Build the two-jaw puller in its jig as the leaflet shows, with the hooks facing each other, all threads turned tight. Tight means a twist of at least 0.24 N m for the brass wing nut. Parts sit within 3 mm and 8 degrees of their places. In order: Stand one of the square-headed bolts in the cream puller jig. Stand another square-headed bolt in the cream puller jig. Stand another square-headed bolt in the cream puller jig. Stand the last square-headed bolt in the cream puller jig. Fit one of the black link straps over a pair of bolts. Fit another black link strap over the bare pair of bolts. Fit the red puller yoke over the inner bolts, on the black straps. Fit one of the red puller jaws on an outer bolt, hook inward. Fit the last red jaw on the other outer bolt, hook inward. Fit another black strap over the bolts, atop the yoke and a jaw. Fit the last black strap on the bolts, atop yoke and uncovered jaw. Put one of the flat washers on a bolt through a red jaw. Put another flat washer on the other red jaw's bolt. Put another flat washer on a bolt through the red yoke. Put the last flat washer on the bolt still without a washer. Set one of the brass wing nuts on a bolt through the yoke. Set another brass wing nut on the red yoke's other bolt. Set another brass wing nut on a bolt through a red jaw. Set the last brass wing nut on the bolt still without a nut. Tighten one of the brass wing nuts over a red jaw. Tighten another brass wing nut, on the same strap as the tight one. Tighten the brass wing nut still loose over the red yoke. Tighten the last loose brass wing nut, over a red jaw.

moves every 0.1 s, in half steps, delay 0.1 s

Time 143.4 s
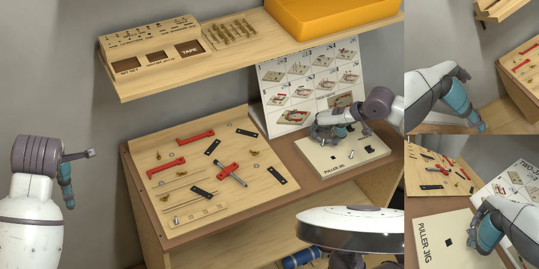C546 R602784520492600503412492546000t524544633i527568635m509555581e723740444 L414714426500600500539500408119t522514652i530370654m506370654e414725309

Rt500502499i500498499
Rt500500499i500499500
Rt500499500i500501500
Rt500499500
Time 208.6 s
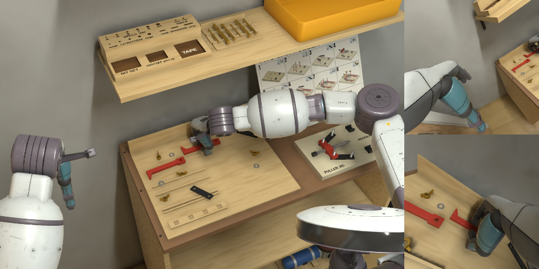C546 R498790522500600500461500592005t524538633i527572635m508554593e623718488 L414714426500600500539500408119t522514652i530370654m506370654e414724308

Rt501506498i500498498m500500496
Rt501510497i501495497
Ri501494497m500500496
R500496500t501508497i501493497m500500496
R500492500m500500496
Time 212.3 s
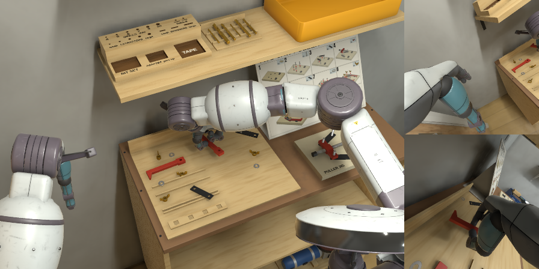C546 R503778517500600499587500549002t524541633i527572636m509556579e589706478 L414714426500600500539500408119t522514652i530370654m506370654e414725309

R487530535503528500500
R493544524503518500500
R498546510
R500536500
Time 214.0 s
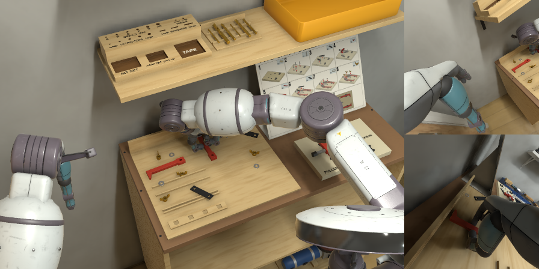C546 R501790521500600500592500539009t523537633i526577635m509556580e582715477 L414714426500600500539500408119t522514652i530370654m506370654e414725309

Rt501496500i499508500m500498509
Rt501500500i499505500m500499509
R500494500t500502500m500500507
R500486500t500502500
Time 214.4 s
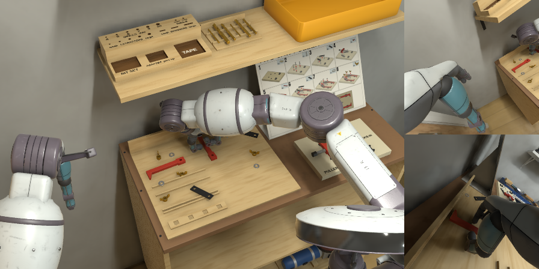C546 R501790521500600500592500539013t524535633i526583635m509554591e582715478 L414714426500600500539500408119t522514652i530370654m506370654e414725309

R500472500i500498500
R500462500t500501500i500497500m500500501
R500458500m500500501e499468493 Le500502500
R500462500i500498500e495454486
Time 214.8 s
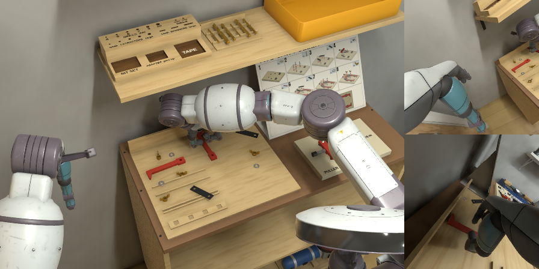C546 R501782521500600500592500539011t524536633i526581635m509554592e582711477 L414714426500600500539500408119t522514652i530370654m506370654e414725309

R499470499e493462487
R500486500
hold
hold
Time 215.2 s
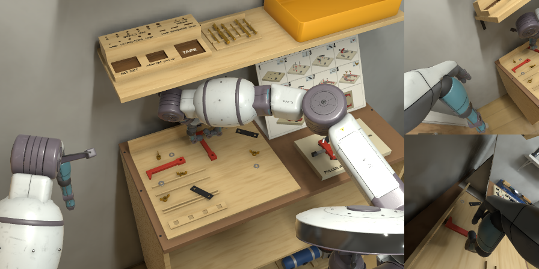C546 R501779521500600500592500539010t524537633i526580635m509554593e581706475 L414714426500600500539500408119t522514652i530370654m506370654e414725309

R500500500500494500500
R500500500500458500500
R500500500499420501500e569464517
R503498500499402501500
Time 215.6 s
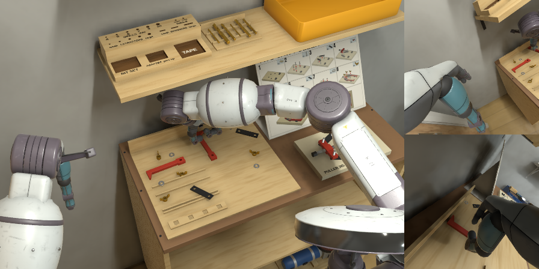C546 R501779521501600500570500572010t524537633i526580635m509554593e588702477 L413714426500600500539500408119t522514652i530370654m506370654e414725309

R503498500500398503500e601468521
R501500499500396503500e606476520
R501500499500396503500
R500500500500396503500e613502519
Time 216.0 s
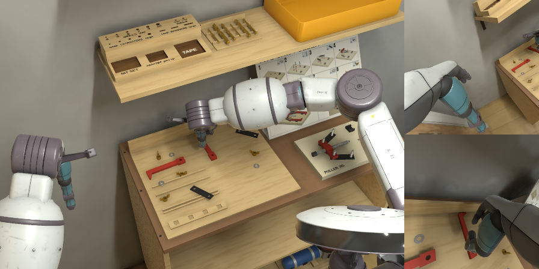C546 R501779521501600500501500600010t524537633i526580635m509554593e610698481 L414714426500600500539500408119t522514652i530370654m506370654e414725309

R500500500497398503500
R501500499497404503500e595522514
R503502500499412504500e583518508
R501498501499420504500
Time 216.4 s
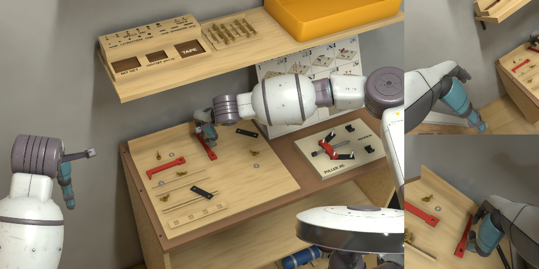C546 R501779521502600501443501582010t524537633i526580635m509554593e628700484 L414714426500600500539500408119t522514652i530370654m506370654e414725309

R500498500499428504500e549538511
R500500503497434506500
R500500503497436503500
R500502500497436503500
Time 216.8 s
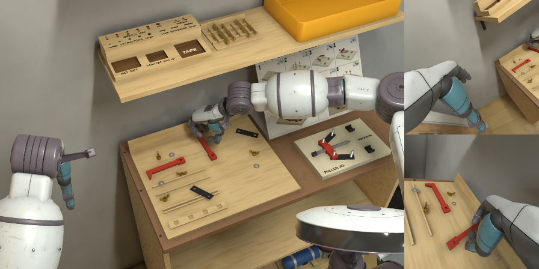C546 R501779521501600501410500543010t524537633i526580635m509554593e635709486 L414714426500600500539500408119t522514652i530370654m506370654e414725308

R499502499497436503500e505596517
R499502501499442501500e491612517
R499500504497458500500e484586510
R496494507497470500500
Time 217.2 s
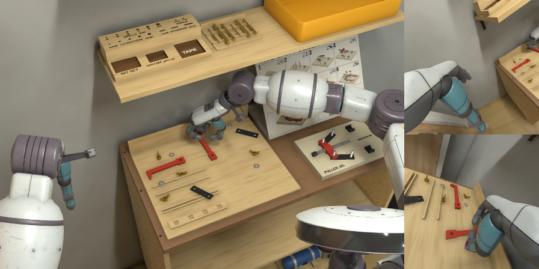C546 R501779522500600501400500504010t524537633i526580635m509554593e635728489 L414714426500600500539500408119t522514652i530370654m506370654e414725309

R494496508497472500500
R493500510499468501500
R491502511500466500500
R493502513500466500500
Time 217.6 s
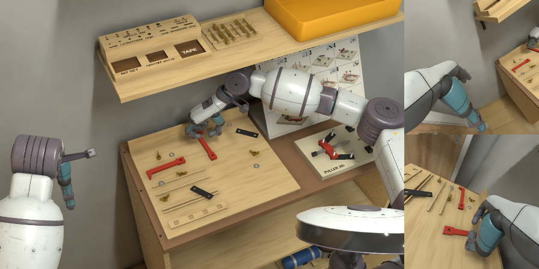C546 R499778524499600500403499478010t524537633i526580635m509554593e628734489 L414714426500600500539500408119t522514652i530370654m506370654e414725309

R491500511499466499500
R493502510499470499500
R493506507500476500500e466502497
R496508504501484499500
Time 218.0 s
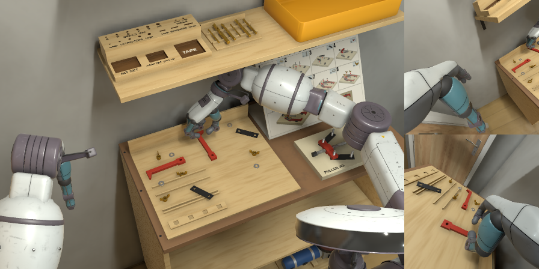C546 R498779526499600500409499459010t524537633i526580635m509554593e619737489 L414714426500600500539500408119t522514652i530370654m506370654e414725309

R500504503
hold
R500500500500500500500
hold
R500506497
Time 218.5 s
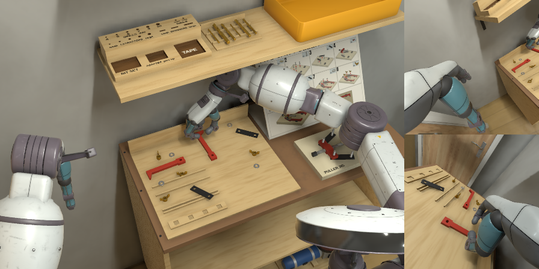C546 R498779526500600500410500456010t524537633i526580635m509554593e617736489 L414714426500600500539500408119t522514652i530370654m506370654e414725309

R504524487
R509540480500498500500
R509542486
R506538492
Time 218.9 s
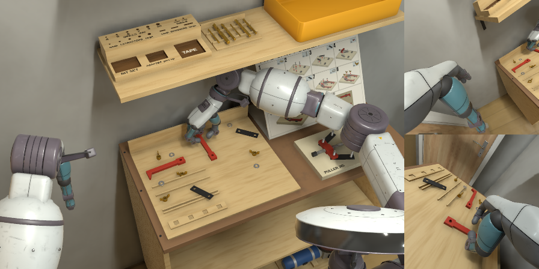C546 R499786523500600500410500456010t524537633i526580635m509554593e620740489 L414714426500600500539500408119t522514652i530370654m506370654e414725309

R501528496
R499520499
hold
hold
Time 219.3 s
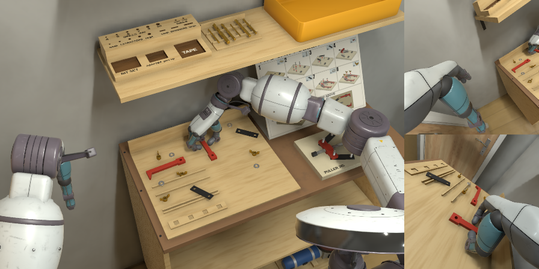C546 R499790523500600500410500456010t524537633i526579635m509554593e621743489 L414714426500600500539500408119t522514652i530370654m506370654e414725309

hold
Rt500501500i500499501
Rt500503500i501496501
Rt500503500
Rt500504500i501496500
Rt500498500i500495500
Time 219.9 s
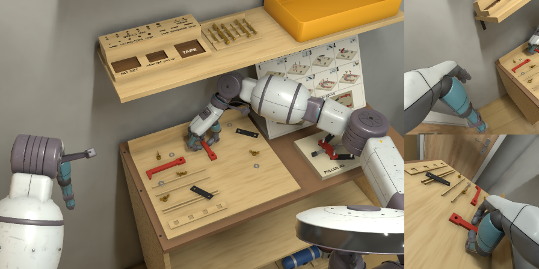C546 R499790523500600500410500456006t524539633i527576635m509554593e621743489 L414714426500600500539500408119t522514652i530370654m506370654e414725309

Rt500498500
Ri500496501
Rt500503499i500499500
Rt501507498i501497498m500500497
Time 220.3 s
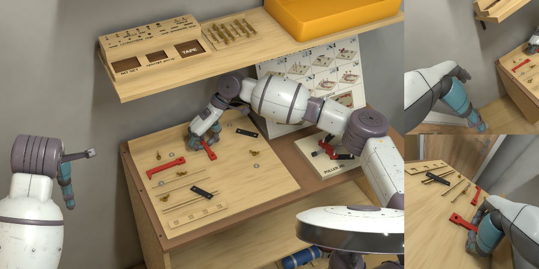C546 R499790523500600500410500456005t524537633i527571635m509554593e621743489 L414714426500600500539500408119t522514652i530370654m506370654e414725309

Rt501510496i501494496m500499496
hold
R500496500t500509497i501493497m500500496
R501488501m500500496e503486500
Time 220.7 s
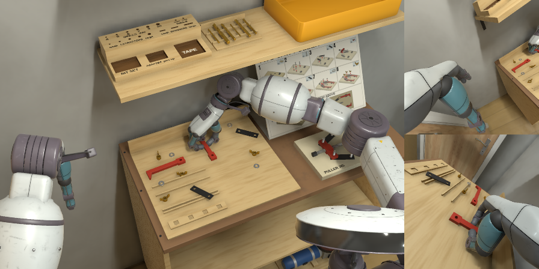C546 R499790523500600500410500456001t524541632i527572634m509553589e621743489 L414714426500600500539500408119t522514652i530370654m506370654e414725309

R500480500i502492496m500500496
R500472500m500500496
R499468499
R500468500t502508497i501491496m500500496
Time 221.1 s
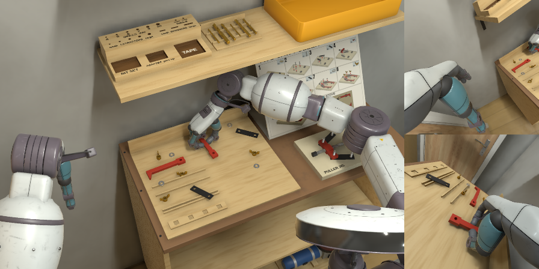C546 R499785523500600500410500456001t523542633i528572635m509554583e621740489 L414714426500600500539500408119t522514652i530370654m506370654e414725309

R500482500
R500494500m500501497
hold
hold
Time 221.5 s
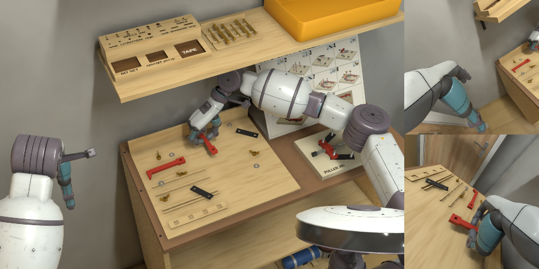C546 R499783523500600500410500456001t524542633i527572635m509555580e621739489 L414714426500600500539500408119t522514652i530370654m506370654e414725309

R501470499m500501499
R507444493500502500500e511468500
R534444472500514500500e561464502
R563464450500526500500e613474499
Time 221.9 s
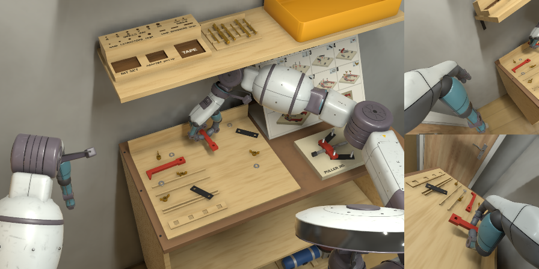C546 R504775519500600500407500462002t524542633i527572635m509556579e626734489 L413714426500600500539500408119t522514652i530370654m506370654e414725309

R584484438500534500500e636482494
R587490435500536503500e640480484
R589498434500536503500
R587496435499536501500
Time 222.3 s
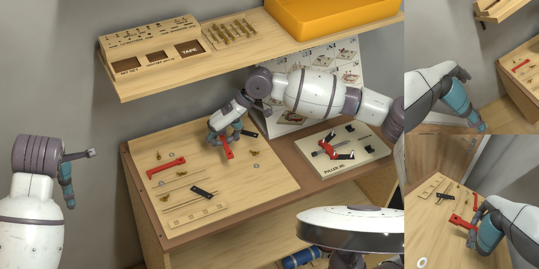C546 R520773507499600502401499485002t524542633i527572635m509556579e655729486 L414714426500600500539500408119t522514652i530370654m506370654e414725309

R591500445499538501500
R595498463499538501500e614484459
R599498485500538500500e607482455
R600498503500538500500e601492452
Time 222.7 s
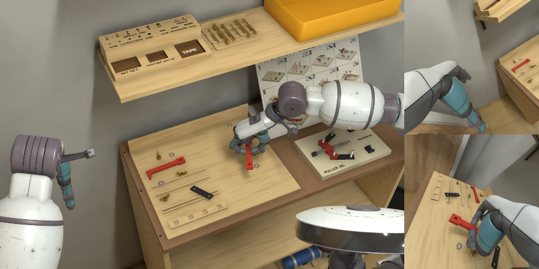C546 R541773499498600502401498514002t524541633i527572635m509556579e679726478 L414714426500600500539500408119t522514652i530370654m506370654e414725309

R600498523500536500500e590498452
R600500537500536500500e581504452
R598498544500536500500e577504450
R598500544501536499500e572504450
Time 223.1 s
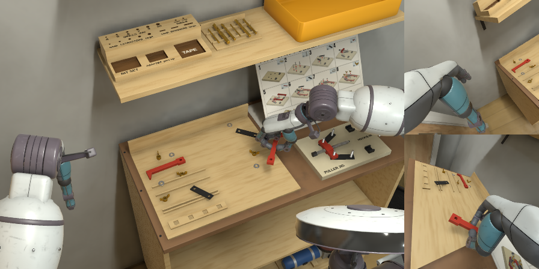C546 R565773507498600503410497543002t524541633i527572635m509556579e698727467 L414714426500600500539500408119t522514652i530370654m506370654e414725309

R598498544501536499500e566506450
R598498547501536499500e559506451
R598498547501536499500e556506451
R597498545501534499500e547508454
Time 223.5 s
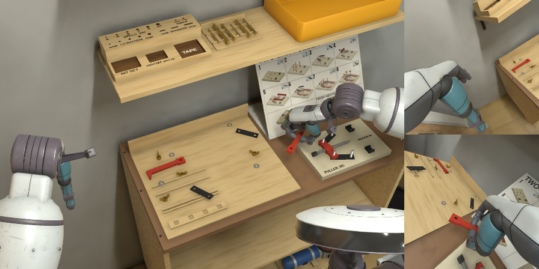C546 R586773517499600504425496566002t524541633i527572635m509556579e712728456 L414714426500600500539500408119t522514652i530370654m506370654e414725309

R597498545501536499500e547510454
R598496547501536499500e542506457
R598498547503536497500e536506460
R598498547503536497500
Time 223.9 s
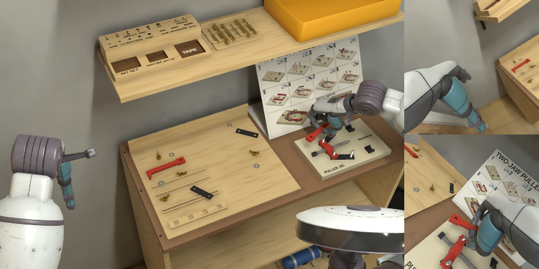C546 R607773527500600505445496584002t524541633i527572635m509556579e721730447 L414714426500600500539500408119t522514652i530370654m506370654e414725309

R597500545501536499500
R591502542501534499500
R567510532501526499500
R542518520501516499500
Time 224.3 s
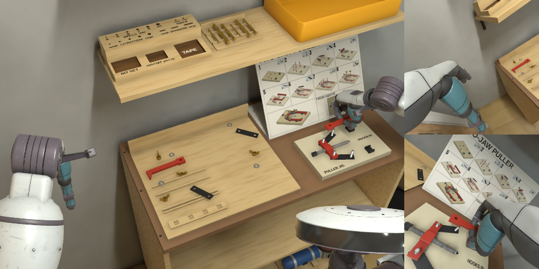C546 R624774534500600505464495593002t524541633i527572635m509556579e726733440 L414714426500600500539500408119t522514652i530370654m506370654e414725309

R518516510
hold
R500498500501500499500
hold
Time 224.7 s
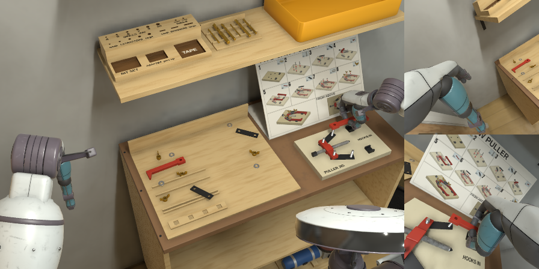C546 R626776536501600506466495594002t524541633i527572635m509556579e727733439 L414714426500600500539500408119t522514652i530370654m506370654e414725309

hold
R499506499
R499514499
R499516499
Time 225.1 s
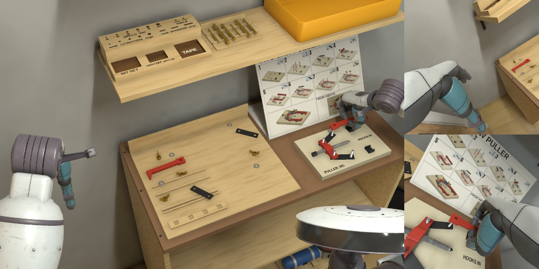C546 R626778536501600506466495594002t524541633i527572635m509556579e727733439 L414714426500600500539500408119t522514652i530370654m506370654e414725309

R500512500
hold
hold
hold
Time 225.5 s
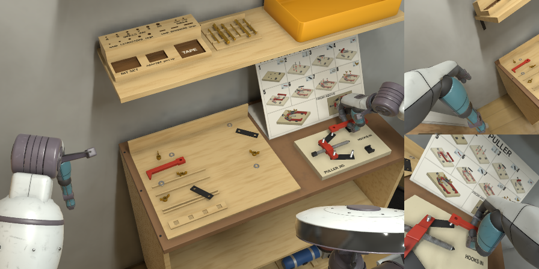C546 R626779536501600506466495594002t524541633i527572635m509556579e727734439 L414714426500600500539500408119t522514652i530370654m506370654e414725309

R501508499
R501518499499500504500
R500524500
R500520500499500504500
R500518500499500504500
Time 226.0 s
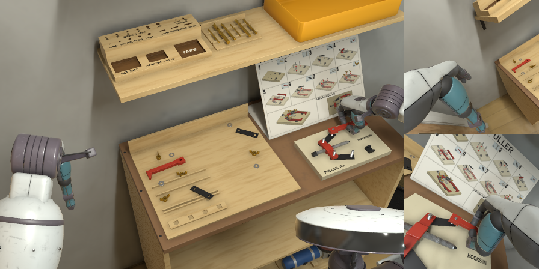C546 R626784536499600505466495594002t524541633i527572635m509556579e727735438 L414714426500600500539500408119t522514652i530370654m506370654e414725309

R501516499
R501510499
R500502500
hold
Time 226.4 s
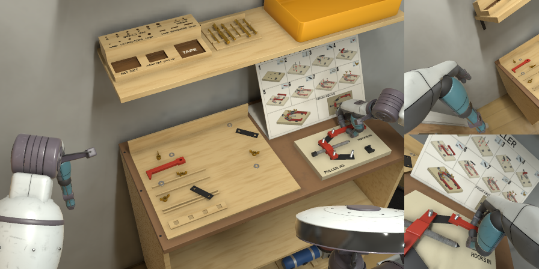C546 R626786536498600505466495594002t524541633i527572635m509556579e728735438 L414714426500600500539500408119t522514652i530370654m506370654e414725309

hold
R500500500t501504499i501495498
Rt499500500i500499500
Rt500499500i500501500
hold
Rt500499500i500501500
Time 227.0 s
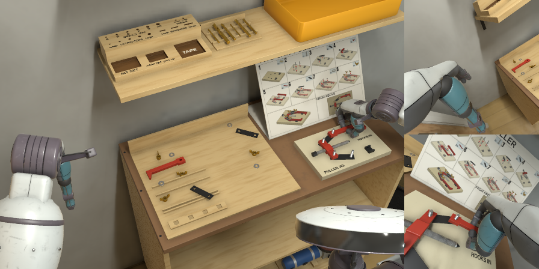C546 R626786536498600505466495594005t524539633i527573636m509556579e728735438 L414714426500600500539500408119t522514652i530370654m506370654e414725309

Ri500501500
Rt500495500i499506499m500500501
Rt501494500i499508499m500499506
Rt501496500i499506500m500500507
Rt501500500i500502500m500500507
R500494500t500502500m500500507
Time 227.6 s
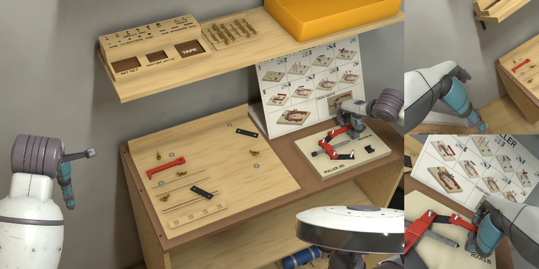C546 R626786536498600505466495594013t524535633i526581635m509555586e728735438 L414714426500600500539500408119t522514652i530370654m506370654e414725309

R500484500i500499500m500499506
R500470500m500499505
R500456500e500488503
R500450500e499484504
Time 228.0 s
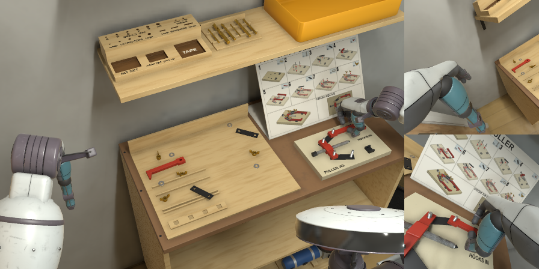C546 R626780536498600505466495594010t524536633i526580635m509554592e728734438 L414714426500600500539500408119t522514652i530370654m506370654e414725309

R499452501
R500468500
R500484500
hold
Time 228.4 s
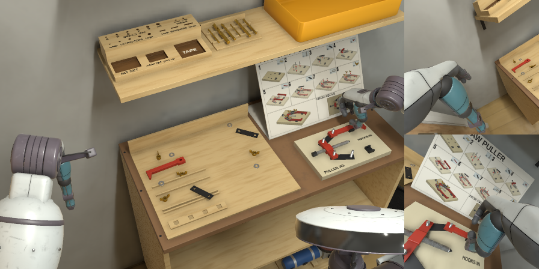C546 R626773536498600505466495594010t524536633i526580635m509554593e727732438 L414714426500600500539500408119t522514652i530370654m506370654e414725309

hold
R476498493t500498500i500503500
R448496484497498500500t500494500i499506500
R423496475t500491501i499509500
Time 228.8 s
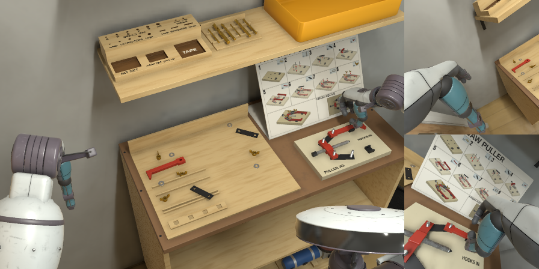C546 R623773534498600504466495594012t524536633i526581635m509554593e725732441 L414714426500600500539500408119t522514652i530370654m506370654e414725309

R406498469499498499500t500490500i499510500
R399500467499498499500t498489506i498511506e454482556
R399500467t496489511i498507509e448480556
R400498466499498499500t497489515i497510515e444482557
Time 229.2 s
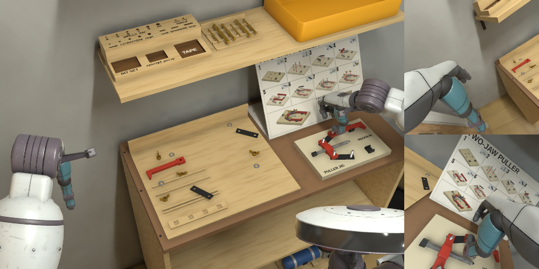C546 R603772528498600503465497594031t523523637i524594639m509554593e716729452 L414714426500600500539500408119t522514652i530370654m506370654e414725309

R400502466t499491513i498509513e437486558
R400500466497498500500t501490508i499507508e433484557
R402500467497498500500t502490504i500508503e428482555
R400500466497498500500t502490501i500512501
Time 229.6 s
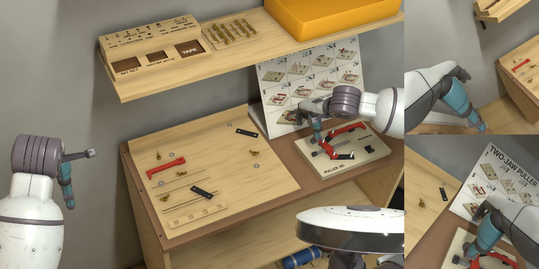C546 R579772519499600501464499593052t522508653i522606654m509554593e701725465 L414714426500600500539500408119t522514652i530370654m506370654e414725309

R400502466499498499500t501488501i500512501
R400500466499498499500t500488500i500513500e416488551
R399500467497498500500t498489500i500508500e412480547
R402498467497498500500t498489498i500510498e410484542
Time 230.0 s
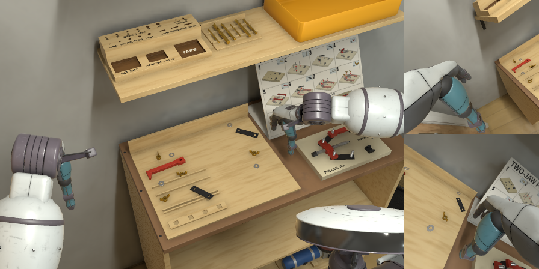C546 R560773513500600500463500593072t523495653i521622654m509554593e683722476 L414714426500600500539500408119t522514652i530370654m506370654e414725309

R400500466e407488540
R400500466499498499500t500496499e402490537
R400500466499498499500e402486531
R400500466497498500500e401490527
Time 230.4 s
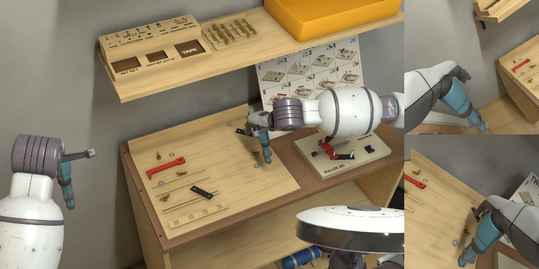C546 R538772505501600498462502592085t521486652i521629653m509554593e662719484 L414714426500600500539500408119t522514652i530370654m506370654e414724308

R402500467e401490521
R402502467499498499500e401496518
R399494467500496500500e401492513
R402502464e398492507
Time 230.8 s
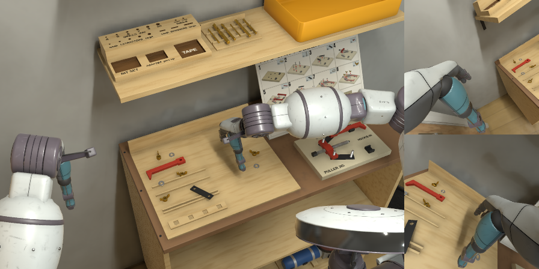C546 R517773498502600496460504592085t521486652i521629653m509554593e640718487 L414714426500600500539500408119t522514652i530370654m506370654e414725309

R400498466499498501500e398488501
R402500464497498500500
R403502466
R402500467500498500500e404498490
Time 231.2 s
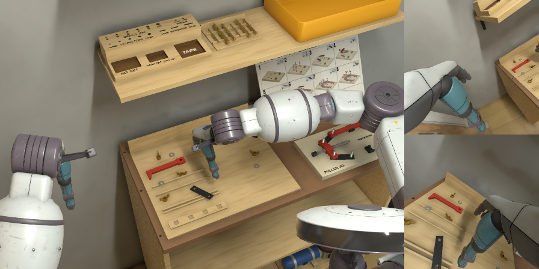C546 R493772490503600494459506591085t521486652i521629653m509554593e617717487 L414714426500600500539500408119t522514652i530370654m506370654e414724308

R409504469500498500500e408496486
R430510476500498500500e429504488
R455514485e459508492
R482512493
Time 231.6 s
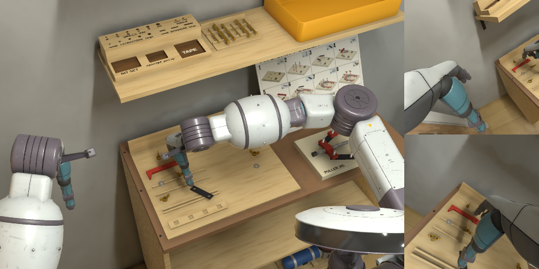C546 R477774484504600494458507590085t521486652i521629653m509554593e601717484 L413714426500600500539500408119t522514652i530370654m506370654e414725309

hold
R501502501
hold
hold
